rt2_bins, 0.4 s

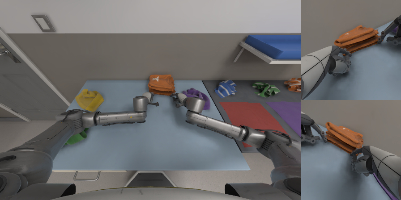R 618 -179 756, 20 24 -95, 98 0 21, 0, tips 27 86 102, 32 119 131, 5 42 72, -11 40 63. L 630 -11 755, 21 -24 -95, -98 0 -21, 0, tips 27 -85 102, 31 -117 131, 6 -44 71, -11 -40 64. Base. Head 0 48. Camera 134 -1 1340, 67 0 -75, 0 -100 0

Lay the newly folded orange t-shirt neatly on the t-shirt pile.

0 136 129 128 128 128 128 255 128 128 128 127 128 128 128 128 128 128 128 128 134 127 128 128 128 127 255 128 128 128 128 127 128 128 128 128 128 128 128 128 128 128 128 128
